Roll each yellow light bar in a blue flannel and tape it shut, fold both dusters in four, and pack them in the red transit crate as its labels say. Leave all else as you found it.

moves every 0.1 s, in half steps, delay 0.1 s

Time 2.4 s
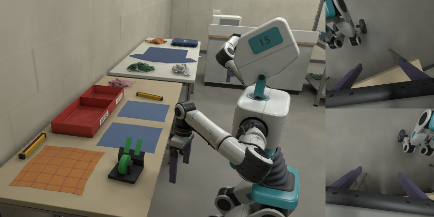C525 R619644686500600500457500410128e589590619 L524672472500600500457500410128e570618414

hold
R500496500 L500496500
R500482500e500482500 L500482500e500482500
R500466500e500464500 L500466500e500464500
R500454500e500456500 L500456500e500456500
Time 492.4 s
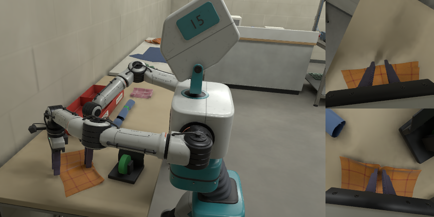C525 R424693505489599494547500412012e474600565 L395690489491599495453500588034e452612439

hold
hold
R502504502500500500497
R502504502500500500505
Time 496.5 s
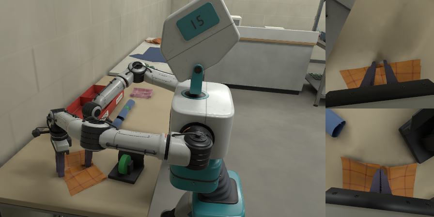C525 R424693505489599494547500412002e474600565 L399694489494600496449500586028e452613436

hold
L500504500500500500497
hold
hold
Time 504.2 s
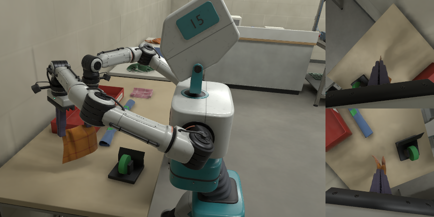C525 R427643509489599493572503431002e483580571 L407643487493600497427497568002e457586430

R507470512502474502500e513488509 L528472498502474502500e513472481
R509472511502474504500e515486511 L528470498502476502500
R509474511502474504500 L530472498502474504500
R507474512502474504500 L532474500502474504500
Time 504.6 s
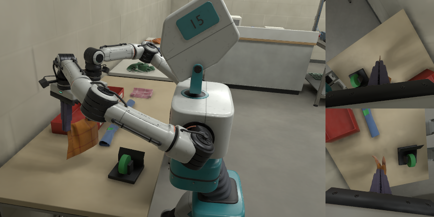C525 R429637512488599492585506447002e486578574 L413637487491600497415495553002e459580426

R507474512502474504500 L532474500502474504500
R509474511502472506500 L532474500502474504500
R509474511502472506500 L532474500502474504500
R507474512502474504500 L532474500502474504500
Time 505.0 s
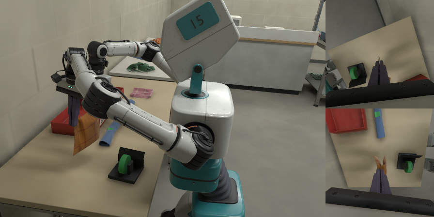C525 R430631514486599491594510466002e488577577 L420631487488599496407490535002e462575423

R507476512502474504500 L532476502502474506500
R507476510502476506500 L530476502502474504500
R504486508502486504500 L520486501500484502500
R502496502 L506496500
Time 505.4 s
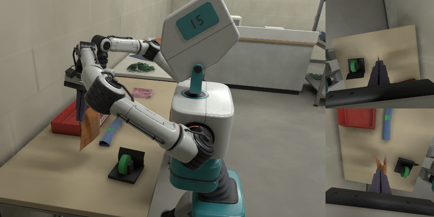C525 R432625517484598490598514484002e490576579 L427625487485599496402486516002e464571421

hold
R500500500
hold
B499500500
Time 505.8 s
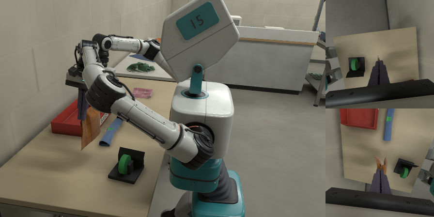C525 R432625517484598490598514484002e490576579 L427625487485599495402486516002e464571422

B490500500
B475500500
B460500500
B450500500
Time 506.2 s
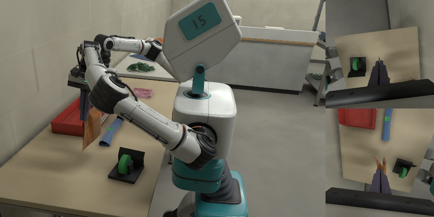C525 R439626516485598490598513484002e499576578 L434626486486599495402487516002e474571420

B446500501
B449500501
B457500500
B470500500
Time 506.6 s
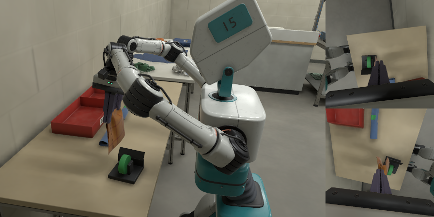C525 R462625512484598490598514484002e521576574 L457625482485599495402486516002e496571417

B485500500
B497500498
B502500493
B502500486
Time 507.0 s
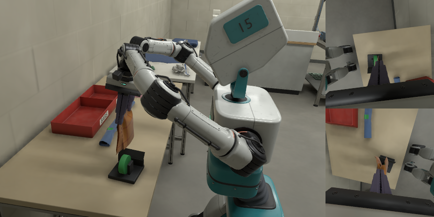C525 R468625512484598490598514484002e526576574 L463625482485599495402486516002e499571417

B500500479
B500500473
R500500502 L500500502 B500500467
Le504494500 B499500461
